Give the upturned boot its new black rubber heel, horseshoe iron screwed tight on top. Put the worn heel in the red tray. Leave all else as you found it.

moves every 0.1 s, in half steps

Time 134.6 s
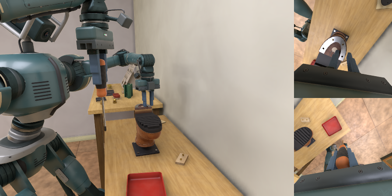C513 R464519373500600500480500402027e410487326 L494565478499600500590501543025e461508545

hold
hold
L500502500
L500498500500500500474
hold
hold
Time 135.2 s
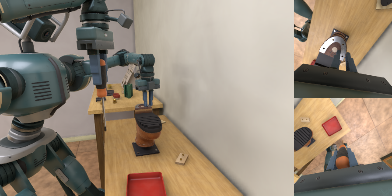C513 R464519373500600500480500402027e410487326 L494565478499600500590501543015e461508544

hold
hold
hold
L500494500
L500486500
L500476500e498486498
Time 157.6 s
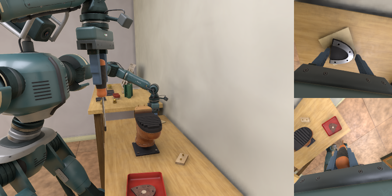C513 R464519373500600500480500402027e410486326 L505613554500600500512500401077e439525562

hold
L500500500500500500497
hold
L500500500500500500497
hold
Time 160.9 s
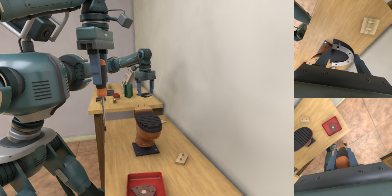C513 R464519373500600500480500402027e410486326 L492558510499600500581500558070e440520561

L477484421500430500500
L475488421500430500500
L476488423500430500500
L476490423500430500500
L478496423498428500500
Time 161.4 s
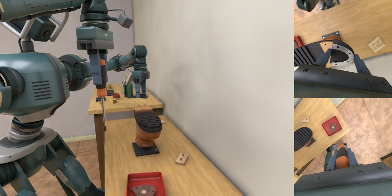C513 R464519373500600500480500402027e410486326 L485555487499600501526499597070e452516554

L481504428498430498500
L484512448500440500500
L491516471500452500500
L496512488500466500500
L500508498500480500500e498494502
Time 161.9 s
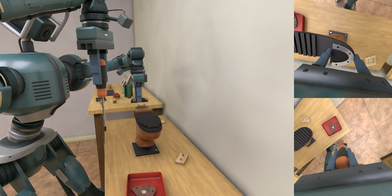C513 R464519374500600500480500402027e410486326 L483558478499600501482499598070e459516547

hold
L500500500498498500500
hold
L500500500500500500500
hold
L509502503
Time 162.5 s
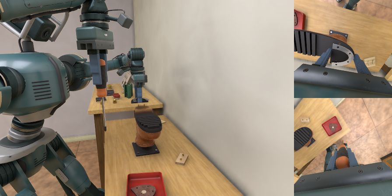C513 R464519373500600500480500402027e410486326 L483558478499600500480500598070e459515548

L515506504
L519514505500500498500
L517518505
L511518504
L504514501
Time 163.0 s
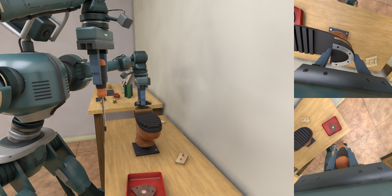C513 R464519373500600500480500402027e410486326 L487562479500600500480500598070e459516548

L502512500
L500510500
L500510500
L500508500
L500506500
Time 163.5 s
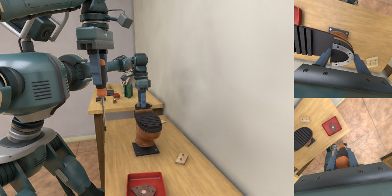C513 R464519373500600500480500402027e410486326 L487565479500600500480500598070e459517548

hold
hold
hold
L500504500
L500508500
L500510500
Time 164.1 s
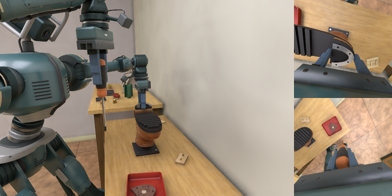C513 R464519373500600500480500402027e410486326 L487566479500600500480500598070e459518548

L500508500
hold
hold
L500504500500500500512
hold
hold
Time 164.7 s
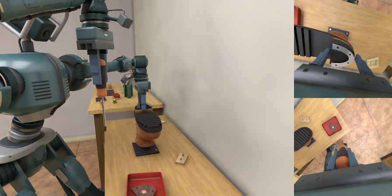C513 R464519373500600500480500402027e410486326 L487567479500600500480500598082e459518548

hold
L500496500
L500490500
L500482500
L500472500
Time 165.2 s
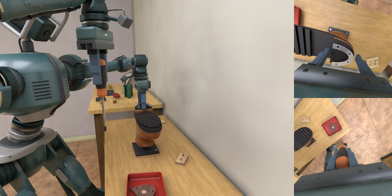C513 R464519373500600500480500402027e410486326 L487565479500600500480500598082e459517548

L502468500500514500497
L506472499500542500500
L510482500500564502500
L516488501500570502497
L520490501500570500500
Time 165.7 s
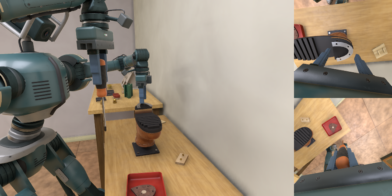C513 R464519373500600500480500402027e410486326 L488559479500600500512500599076e460516547

L520494501500570500497
L520498501502570500500e505494495
L522500501502570500497
L520502499500566500500
L516506499500556500497
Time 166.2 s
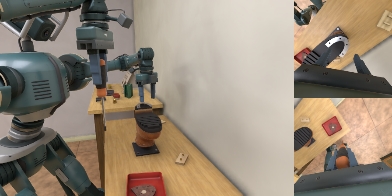C513 R464519373500600500480500402027e410486326 L494558479499600500572500569070e462516545

L510506500500542500500
L504506501500528500497
L502504500500514500500
L500502500500504500497
hold
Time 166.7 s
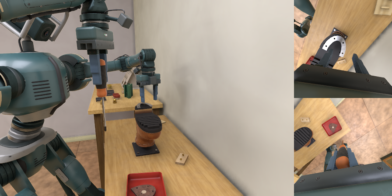C513 R464519373500600500480500402027e410486326 L496560479499600500586500551061e462517544

L500500500500500500497
hold
L500500500500500500497
hold
L500500500500500500497
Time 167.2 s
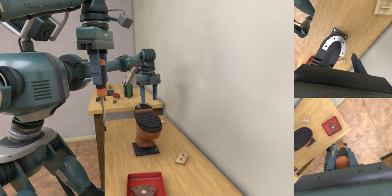C513 R464519373500600500480500402027e410486326 L496560479499600500586500551055e462517544

hold
L500500500500500500497
L500504500504500501474
L500512500510500502500
L500520500511500504500
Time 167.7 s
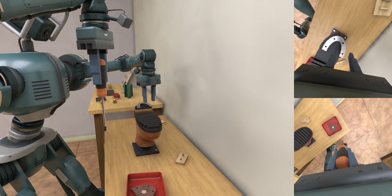C513 R464519373500600500480500402027e410486326 L496561479499600504586499551031e463517543

L500522500507500503500
L500518502
L500512500
L500508500
hold
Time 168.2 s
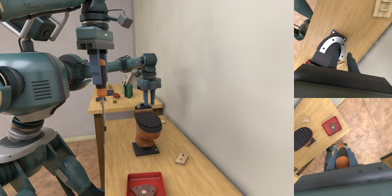C513 R464519373500600500480500402027e410486326 L496565479497600507586499551026e464518542

hold
L500498500500500500474
hold
L500500500
hold
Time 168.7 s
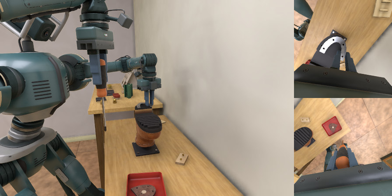C513 R464519373500600500480500402027e410486326 L496565479497600507586499551015e464518542

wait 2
L500496500
L500494500498502500500
L493494495491510497500
L489496492487516496500
L491502493490514498500
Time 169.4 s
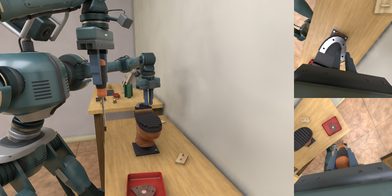C513 R464519373500600500480500402027e410486326 L495564478499600503588500547014e463518544

L498506498
L500508500
L500506500
L500504500
hold
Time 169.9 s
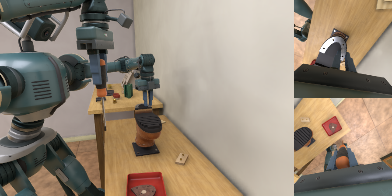C513 R464519373500600500480500402027e410486326 L494565478499600500590501543014e462519545

hold
hold
L500500500500500500513
hold
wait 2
L500498500
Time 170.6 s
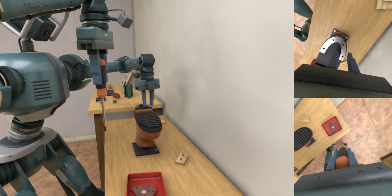C513 R464519373500600500480500402027e410486326 L494565478499600500590501543027e462519545

L500494500
L500486500
L500476500
L503468493500494500493
L525468466500472500500
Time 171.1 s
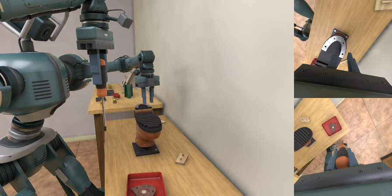C513 R464519374500600500480500402027e410486326 L495561477499600500590501544027e463517544

L550476433500448500500e549478436
L567500413500436500500
L571524408500432500500
L569544408500432500500
L567556411500432498500
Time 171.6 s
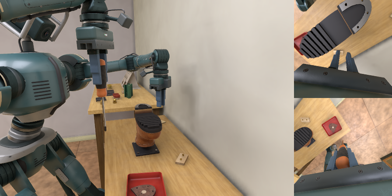C513 R464519374500600500480500402027e410486326 L511562457498600500554501584020e476515523

L562570417502432498500
L557584426502432498500
L547598440500432498500
L537608454500432498500
L527618467500432498500
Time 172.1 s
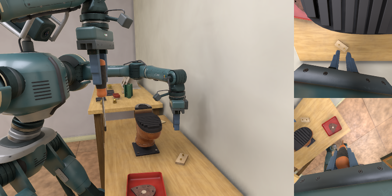C513 R464519373500600500480500402027e410486326 L524584439498600500495499600020e482525501

L521620477500434498500
L512608488500440498500
L505588495500452498500
L502560498500468498500
L500538500500482498500
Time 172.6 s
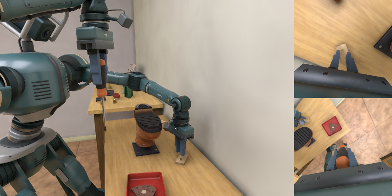C513 R464519373500600500480500402027e410486326 L527609436499600500450499587020e481537492

L500516500500492498500
hold
hold
L500500500500500500500
hold
L500504500
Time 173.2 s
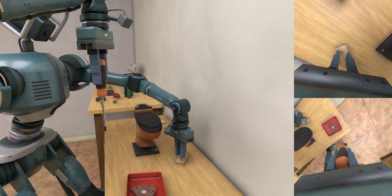C513 R464519373500600500480500402027e410486326 L527611436500600500447500585020e481538492

L502512500
L502518500
L502518500
L502516500
L500512500
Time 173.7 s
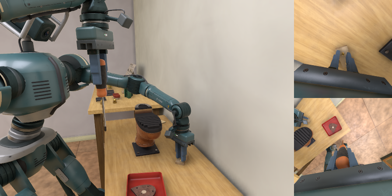C513 R464519373500600500480500402027e410486326 L528615436500600500447500585020e481540491

L500508500
hold
hold
hold
L500500500500500500487
hold
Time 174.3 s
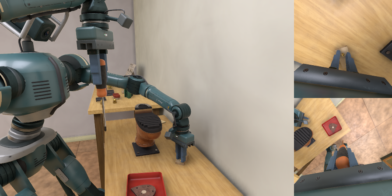C513 R464519373500600500480500402027e410486326 L528616436500600500447500585014e481540490

hold
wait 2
L500500500500500500497
hold
hold
L500494500
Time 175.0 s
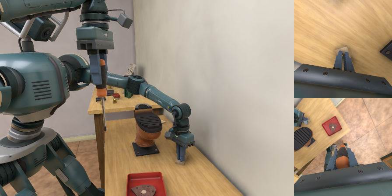C513 R464519373500600500480500402027e410486326 L528616436500600500447500585007e481540490

L500488500
L500482500
L498476500
L500466500
L500454500500498500500
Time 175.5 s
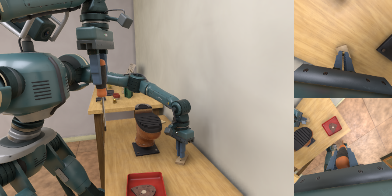C513 R464519373500600500480500402027e410486326 L528610436500600500447500585007e481538492

L498426502500488500500
L495398505500478500500
L488382514500474500500e507436533
L481384523500472502500
L473390537500472502500
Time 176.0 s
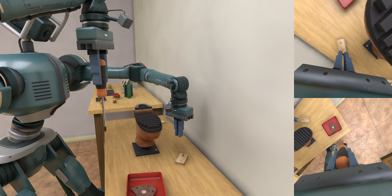C513 R464519373500600500480500402027e410487326 L525585438500600500433500574007e482525500

L463398548500472502500
L451412564500472500500
L445426575500472500500
L438440583500472502500
L435452587500472502500
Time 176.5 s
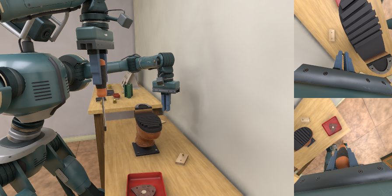C513 R464519374500600500480500402027e410487326 L513563455500600500416500555007e477515521

L429462592500472502500
L431470592500472502500
L440486580500476502500
L452502566500480502500
L468514541500486502500
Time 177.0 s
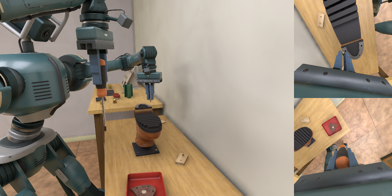C513 R464519373500600500480500402027e410487326 L496557476500600500406500534007e464515543

L485518519500492502500
L497514505
hold
hold
hold
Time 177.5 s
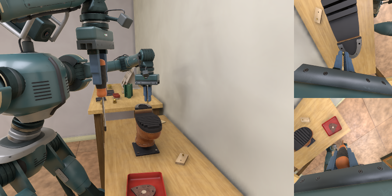C513 R464519373500600500480500402027e410487326 L494560479499600500405499531007e462516545

L503504493
L506506487
L506508487
L503508493
L500506498
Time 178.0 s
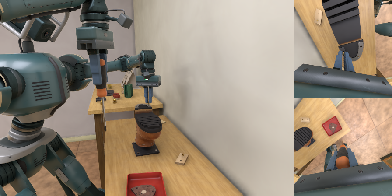C513 R464519373500600500480500402027e410487326 L495561477499600500405499531007e463517543

L500504498
L500506498
L500506500
L500504500
hold
hold
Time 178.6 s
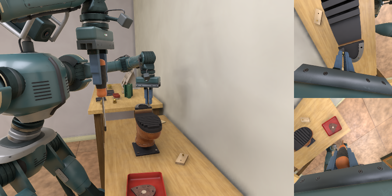C513 R464519373500600500480500402027e410487326 L495562476499600500405499531007e463517543

hold
L500504500
L500508502
L500508502
L500506500
hold
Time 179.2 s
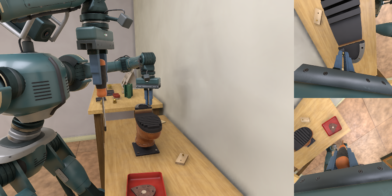C513 R464519373500600500480500402027e410487326 L495564477499600500405499531007e463518543

hold
hold
L500500500500500500513
hold
hold
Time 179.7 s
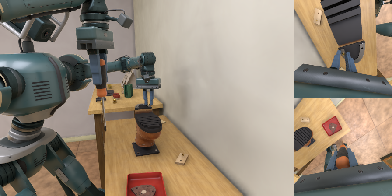C513 R464519373500600500480500402027e410487326 L495564476499600500405499531020e463518543

hold
L500496500
L498490500
L498482500
L500472500
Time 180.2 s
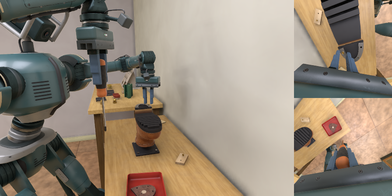C513 R464519373500600500480500402027e410487326 L495562477499600500405499531020e463517543

L518466485e513478482
L546470458
L569490437
L580518427
L582540426
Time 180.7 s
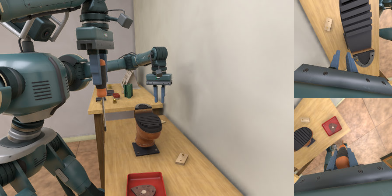C513 R464519373500600500480500402027e410486326 L508558465499600500405499531020e472514530

L578554429
L573568436
L566582441
L555594451
L544604461
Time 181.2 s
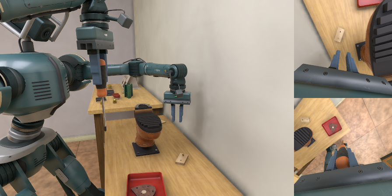C513 R464519373500600500480500402027e410486326 L527579448498600500405498531020e481521509

L534614472
L524618482
L515612490
L509596494
L504572497
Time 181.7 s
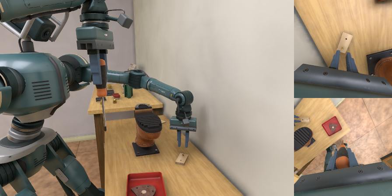C513 R464519373500600500480500402027e410486326 L532606445499600500405499531020e482534498

L502546500
L500524500
hold
hold
L500500502
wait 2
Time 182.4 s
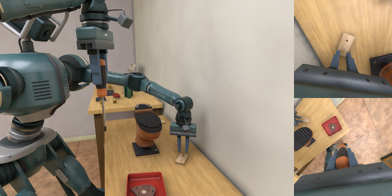C513 R464519373500600500480500402027e410486326 L532611445499600500405499531020e481537497

L500510498
L500518498
L500520498
L502518498
L500514500
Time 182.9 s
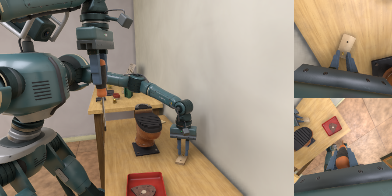C513 R464519373500600500480500402027e410486326 L532614444499600500405499531020e481539495

L500510500
L500506500
hold
hold
L500500500500500500487
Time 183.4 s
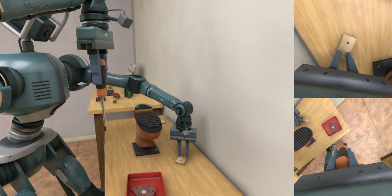C513 R464519373500600500480500402027e410486326 L532616444499600500405499531020e481540495

hold
hold
hold
hold
hold
L500494500
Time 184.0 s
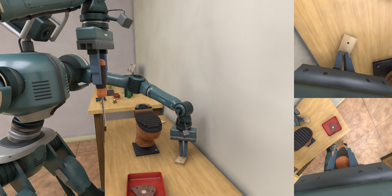C513 R464519373500600500480500402027e410486326 L532616444499600500405499531007e481540495

L500488500
L500482500
L500476500
L500466500
L500454500
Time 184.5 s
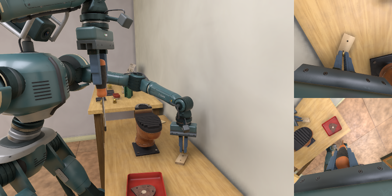C513 R464519373500600500480500402027e410486326 L532609444499600500405499531007e481537496

L496430503
L495406505
L487392508
L478392512
L465398522e497444547
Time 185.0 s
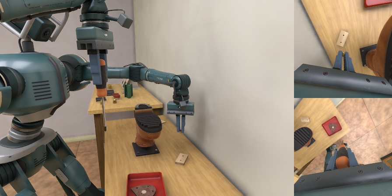C513 R464519373500600500480500402027e410486326 L529587446500600500405500531007e482526504

L454404529
L441416538
L430428543
L421440549
L417450552
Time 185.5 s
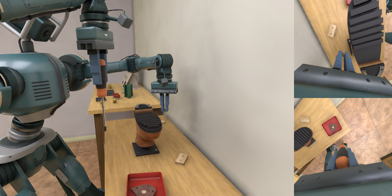C513 R464519373500600500480500402027e410487326 L511564457500600500405500531007e477516521

L413458554
L412466556
L408472557
L410480557
L421494549
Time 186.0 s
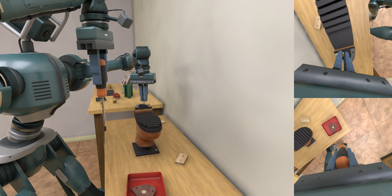C513 R464519373500600500480500402027e410487326 L488557471500600500405500531007e466515540

L437506538
L461516524
L481518511
L494512503
hold
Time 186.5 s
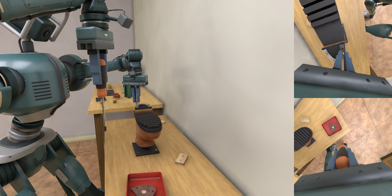C513 R464519373500600500480500402027e410486326 L480559476499600500405499531007e460516547

hold
L501504494
L500508486
L500510488
L501508494
L499506496
